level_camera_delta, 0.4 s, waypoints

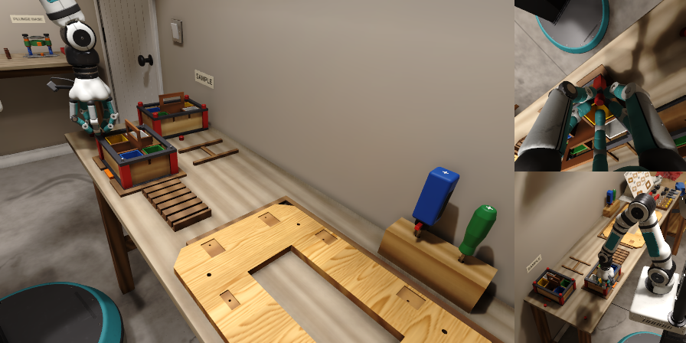R -451 372 840, 0 100 0, 77 0 64, 30, tips 0 -23 146, 22 -7 146, 13 18 146, -13 18 146, -22 -7 146. Base. Camera 484, 3 51 86, 100 -7 0

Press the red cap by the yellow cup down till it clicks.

R499493499500500500499t500500500i500500500m500500500r500500500l500500500
